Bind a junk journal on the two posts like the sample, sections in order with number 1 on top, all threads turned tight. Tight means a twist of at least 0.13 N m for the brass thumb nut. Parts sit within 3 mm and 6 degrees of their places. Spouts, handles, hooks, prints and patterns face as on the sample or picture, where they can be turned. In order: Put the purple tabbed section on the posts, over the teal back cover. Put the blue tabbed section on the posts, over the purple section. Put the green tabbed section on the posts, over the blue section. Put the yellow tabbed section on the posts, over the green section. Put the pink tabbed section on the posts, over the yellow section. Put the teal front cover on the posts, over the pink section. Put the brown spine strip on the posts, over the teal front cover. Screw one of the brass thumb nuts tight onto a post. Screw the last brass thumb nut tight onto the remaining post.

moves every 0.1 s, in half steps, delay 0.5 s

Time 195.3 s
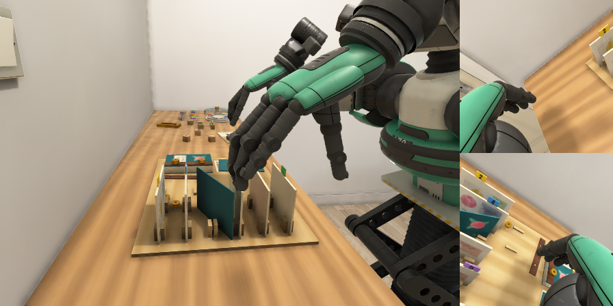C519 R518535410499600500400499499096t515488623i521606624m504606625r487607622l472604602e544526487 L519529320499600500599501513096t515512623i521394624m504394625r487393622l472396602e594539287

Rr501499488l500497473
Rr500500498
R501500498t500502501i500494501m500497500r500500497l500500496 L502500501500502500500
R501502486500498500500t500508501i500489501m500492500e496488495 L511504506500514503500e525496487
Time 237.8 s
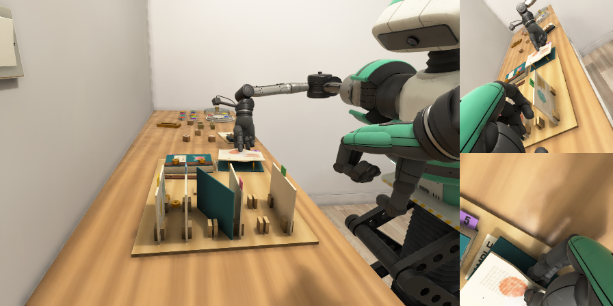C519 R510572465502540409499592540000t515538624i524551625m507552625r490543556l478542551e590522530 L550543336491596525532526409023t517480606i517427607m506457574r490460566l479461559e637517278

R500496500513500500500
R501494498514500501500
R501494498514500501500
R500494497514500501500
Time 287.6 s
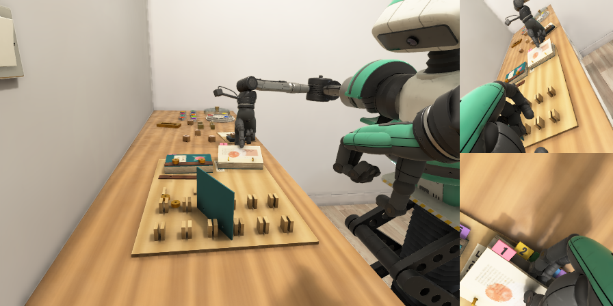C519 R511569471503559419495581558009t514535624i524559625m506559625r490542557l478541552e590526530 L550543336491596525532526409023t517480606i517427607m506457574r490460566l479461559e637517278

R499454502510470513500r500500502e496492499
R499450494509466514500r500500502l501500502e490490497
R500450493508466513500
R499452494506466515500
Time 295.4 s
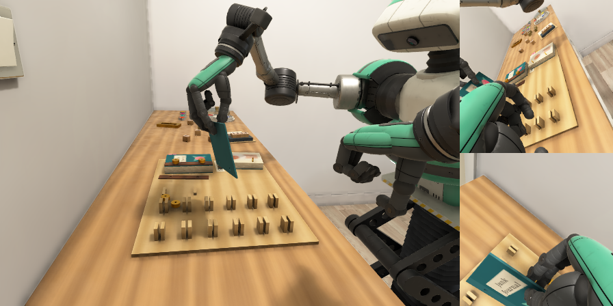C519 R495530380520597486406514468000t515539624i523552625m506552625r490543556l478542551e539519466 L550543336491596525532526409023t517480606i517427607m506457574r490460566l479461559e637517278

R518518592490526477500
R518520592491528476500
R518520592491528476500
R518520592488528476500
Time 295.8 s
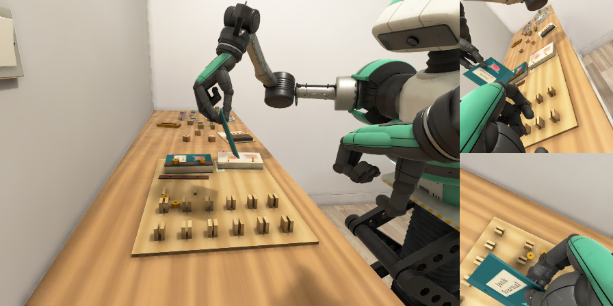C519 R497529394530592474405527484000t515539624i523552625m506552625r490543556l478542551e542524478 L550544336491596525532527409023t517480606i517427607m506457574r490460566l479461559e637517278

R518520592488526476500
R518518592490526477500
R518518592490528477500e558500562
R519520590491528476500e562494560
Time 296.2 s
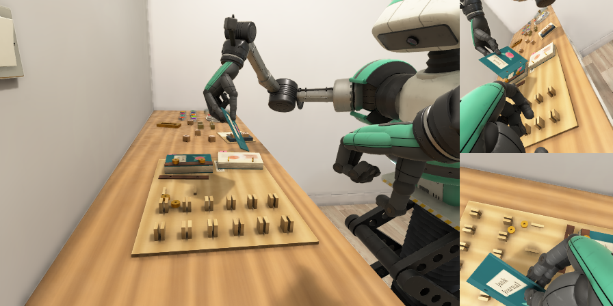C519 R501534416539582457410544503000t515539624i523552625m506552625r490543556l478542551e548529494 L550543336491596525532527409023t517480606i517427607m506457574r490460566l479461559e637517278

R519518590491526476500
R517520586490526477500
R515522579490528477500
R513524565488528476500
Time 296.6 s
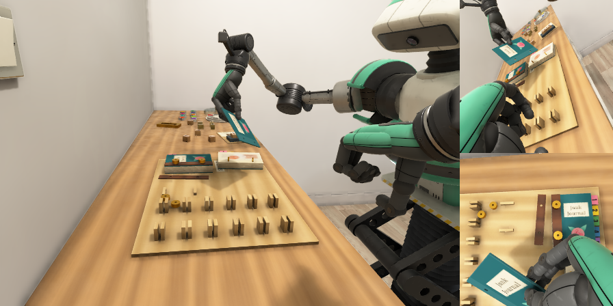C519 R505537435541570442422560516000t515539624i523552625m506552625r490543556l478542551e559533509 L550543336491596525532527409023t517480606i517427607m506457574r490460566l479461559e637517278

R509528547488528476500
R504532531490528477500
R501534521490526477500
R501536516490526477500
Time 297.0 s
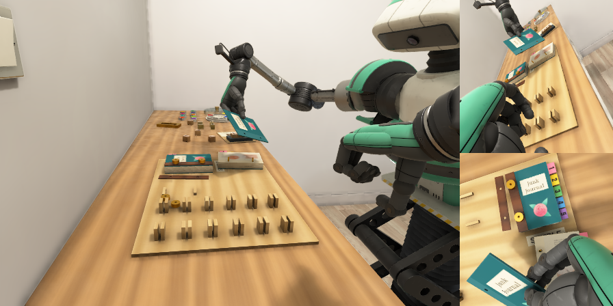C519 R509541454539557428438574525000t515539624i523552625m506552625r490543556l478542551e573532521 L550543336491596525532527409023t517480606i517427607m506457574r490460566l479461559e637517278

R502536514490528477500
R503536512490528477500
R502536511490528477500
R500536513490528477500
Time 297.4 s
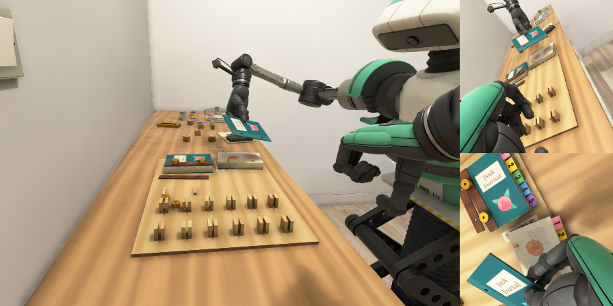C519 R511547465531544416458586530000t515539623i523552625m506552625r490543556l478542551e583530527 L550543336491596525532526409023t517480606i517427607m506457574r490460566l479461559e637517278

R500536513490528477500
R503528510491522483500
R502512504496510492500
hold
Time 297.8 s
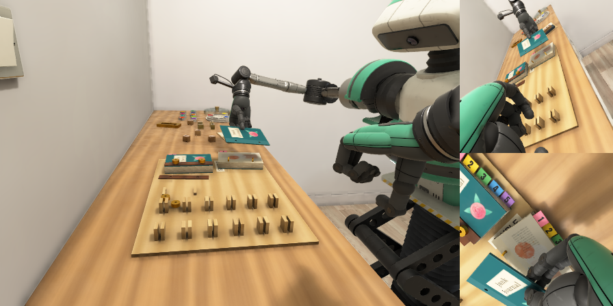C519 R510555468520532407480594528000t515539623i523552625m506552625r490543556l478542551e588528529 L550543336491596525532526409023t517480606i517427607m506457574r490460566l479461559e637517278

R500498500500500500500
hold
hold
R501506498505500504500
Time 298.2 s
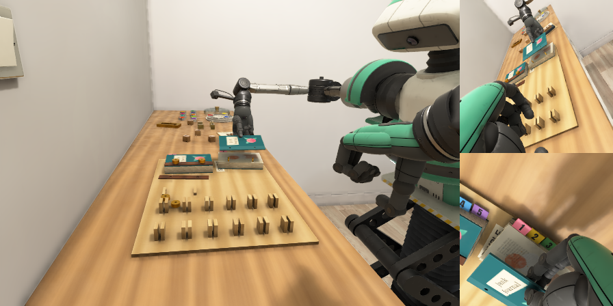C519 R510562470505523403501597523000t515539623i523552625m506552625r490543556l478542551e592527530 L550543336491596525532526409023t517480606i517427607m506457574r490460566l479461559e637517278

R501514498511500506500
R500518500512500507500
R500516500512500507500
R501512498511500506500
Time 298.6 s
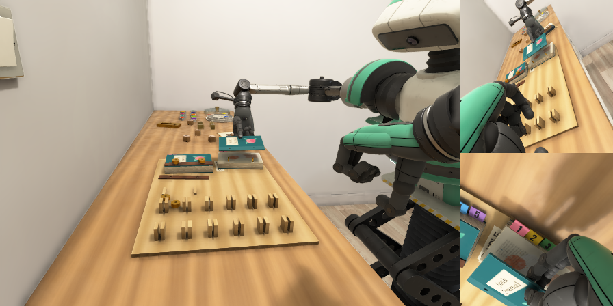C519 R510562470504522403502597522000t515539623i523552625m506552625r490543556l478542551e592526530 L550543336491596525532526409023t517480606i517427607m506457574r490460566l479461559e637517278

R501508498509500502500
R500500497512500501500
R499492494517500501500
R501494496519500502500t500515495
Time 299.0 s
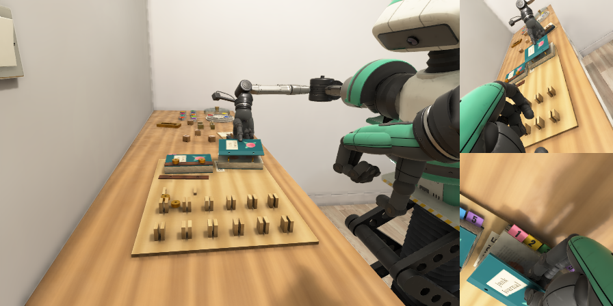C519 R510566470503529404498596529000t515539623i523552625m506552625r490543556l478542551e592526531 L550543336491596525532526409023t517480606i517427607m506457574r490460566l479461559e637517278

R500500497519500502500
R500506500520500500500
R502508501520500500500
R502506501513500500500
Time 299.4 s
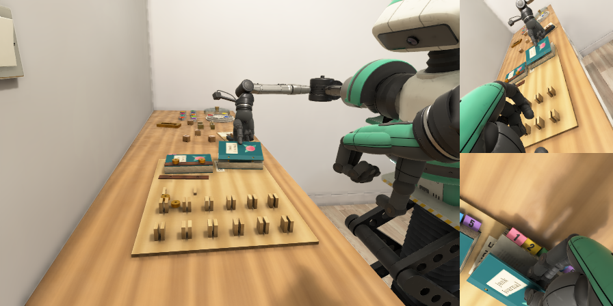C519 R510567470503538407496593538000t515539623i523552625m506552625r490543556l478542551e592526531 L550543336491596525532526409023t517480606i517427607m506457574r490460566l479461559e637517278

hold
R500500500
hold
Rt500511496i499494498m499493497
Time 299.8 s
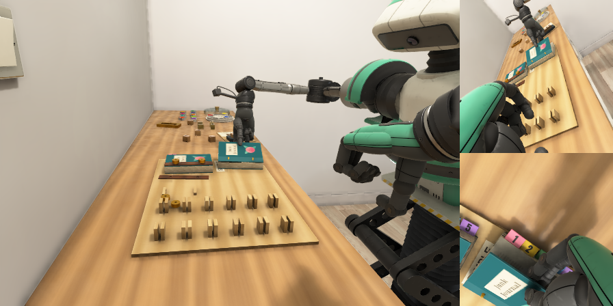C519 R510568470502551414495586551000t514539624i523552625m506552625r490543556l478542551e590527530 L550543336491596525532526409023t517480606i517427607m506457574r490460566l479461559e637517278

R500498500504500501500t500504499i500498499m500498499
R500498500507500500500t500499500i500501500m500501500
R501498498510500500500t500499500
R503498500510500500500t500498500i499501500m500502500
R502498501510500500500t500498500i499502500
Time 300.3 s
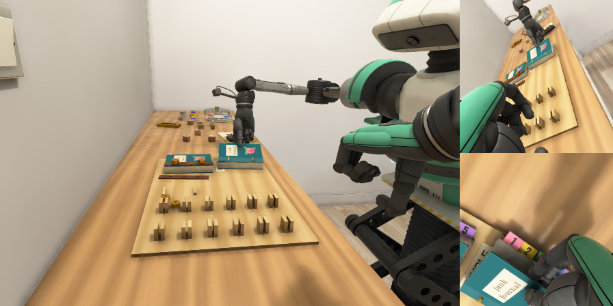C519 R510569470502554416496584554000t514539624i523552625m506552625r490543556l478542551e589528529 L550543336491596525532526409023t517480606i517427607m506457574r490460566l479461559e637517278

R500498503510500500500t500494500i500508500m500507500r500499501l500499501
R500498510510500500500t500492500i500509499m500509499r501497503l500498504
R499496514510500500500t500494500r500499506l500499503
R500494523511500498500i500503500r500499504l501498503
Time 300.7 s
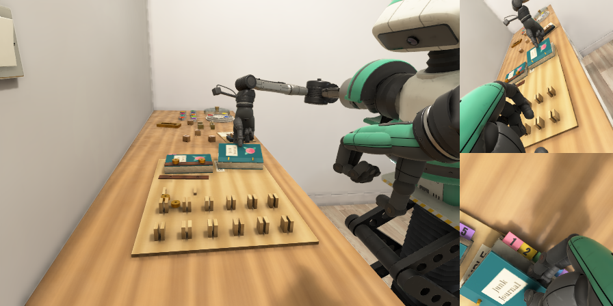C519 R510568470502559419495581559001t515538624i524554626m506554626r490543556l478542551e588529529 L550543336491596525532526409023t517480606i517427607m506457574r490460566l479461559e637517278

R499492527513500500500l501499504
R498486529517498501500t501500500r500500502
R499478527522494501500r500500502l500501503
R499470517525490504500r500500502l500500502
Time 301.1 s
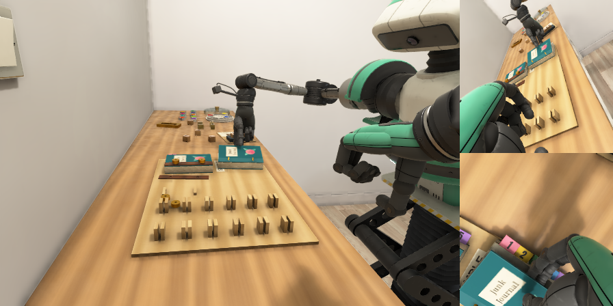C519 R510568471502565424495576565016t514531624i523562625m506562625r490540558l478540554e587529529 L550543336491596525532526409023t517480606i517427607m506457574r490460566l479461559e637517278

R498464506528486506500r500500502
R495464494530484507500r500500502
R489466484530482507500r500500502e459506479
R484472475531482509500e452500474
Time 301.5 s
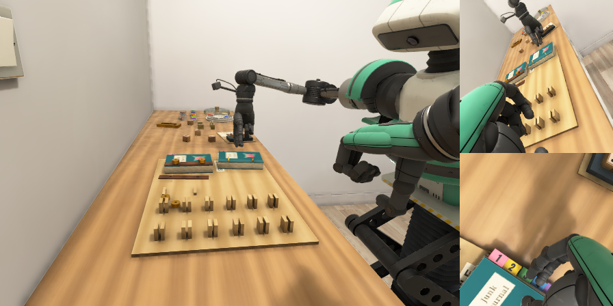C519 R510566478503573432495568573019t515529624i523564625m506564625r490540562l479539558e586529528 L550543336491596525532526409023t517480606i517427607m506457574r490460566l479461559e637517278

R479478469531484509500e451486472
R477482465531484509500e454468475
R475482463531482509500e457456474
R475484463530482507500e457454470
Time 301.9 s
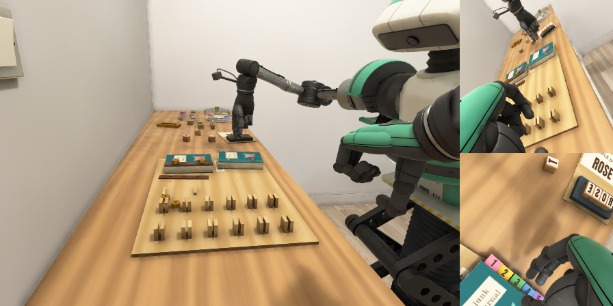C519 R509559479505586449484551584019t515530624i523564625m506564625r490540565l478539559e581530526 L550543336491596525532526409023t517480606i517427607m506457574r490460566l479461559e637517278

R475484463530484507500e460450467
R477484465530484510500e464452468
R477486467528484509500e467458465
R486492479519490505500
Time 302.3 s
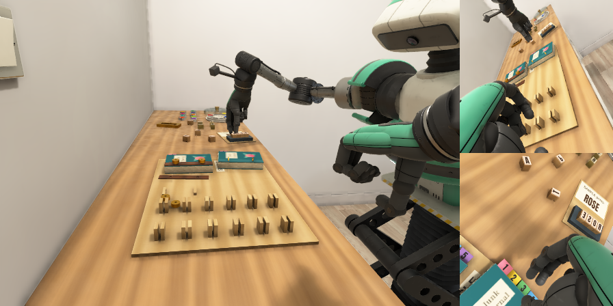C519 R504555473504596472470528591019t515530624i523564625m506564625r490540566l478539559e571527520 L550544336491596525532526409023t517480606i517427607m506457574r490460566l479461559e637517278

R495494494506496502500
hold
hold
hold
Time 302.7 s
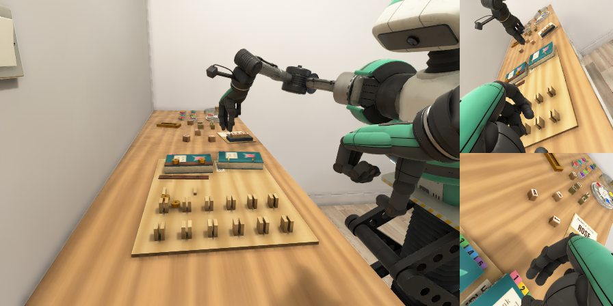C519 R499552466500600495457505590019t515530624i523564625m506564625r490540566l478539559e562517513 L550544336491596525532526409023t517480606i517427607m506457574r490460566l479461559e637517278

Rt499495501i500506501m500497498
Rt499483503i498520503m499485486
Rt500469501i496532501m499480468
Rt501466498i496532497m500487461
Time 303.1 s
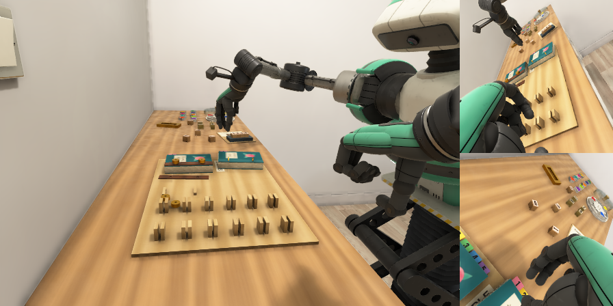C519 R497551465499600500454499589019t515530624i523564625m506564625r490540566l478539559e559514510 L550543336491596525532526409023t517480606i517427607m506457574r490460566l479461559e637517278

Rt501476496i494520495m501495467
Rt500488497m501500484
Ri497505498m500500493
Rm500500498
hold
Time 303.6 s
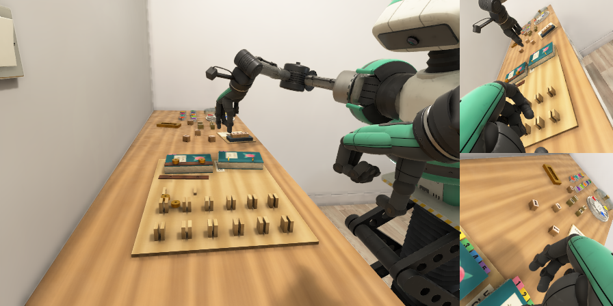C519 R497551464499600500454500589039t514512627i521585628m505548608r490540566l478539559e559514511 L550543336491596525532526409023t517480606i517427607m506457574r490460566l479461559e637517278

hold
hold
hold
hold
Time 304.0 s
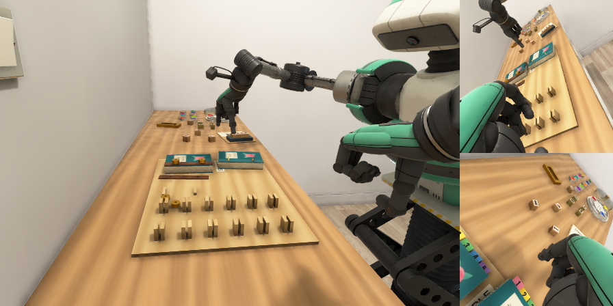C519 R497551464499600500454500589069t515489623i516602625m506544576r490540566l478539559e559514511 L550543336491596525532526409023t517480606i517427607m506457574r490460566l479461559e637517278

R500500500500456500500t500510501i500494501e531484529
R500500500500410500500i500489501
R503498502499392502500t500508501i500495501
R503500502499390502500t500504500
R502500501500390500500
R500498500499390502500t500507501i500495501m500500499r500500499l501500499
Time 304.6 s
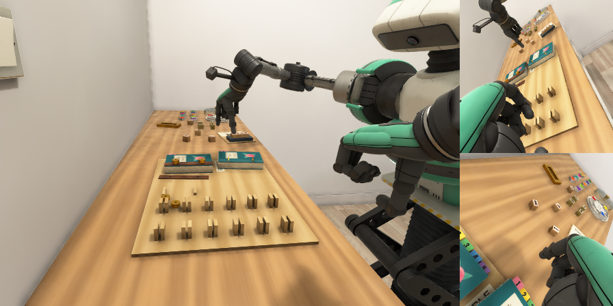C519 R497551464499600500451500587070t515489623i515604624m506544575r490540566l478539559e559514511 L550544336491596525532526409023t517480606i517427607m506457574r490460566l479461559e637517278

R500496500497392500500t500501500i500500499r500500501l501500500
R499496502497394500500t500499500i500498499
R498498503498394503500t500499500i500502499r500500501
R497498500498398503500t500499500i500499500m500500501
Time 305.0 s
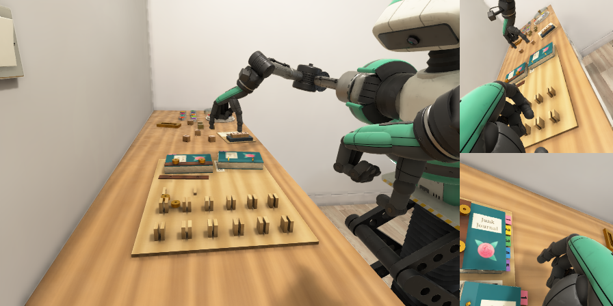C519 R497551464500600500403500526056t515499624i515597626m506544575r490540566l478539559e574515523 L550543336491596525532526409023t517480606i517427607m506457574r490460566l479461559e637517278

R483502472496420502500e456496479
R464510438497448500500t500499500
R453514419499464502500
R453516416499470502500
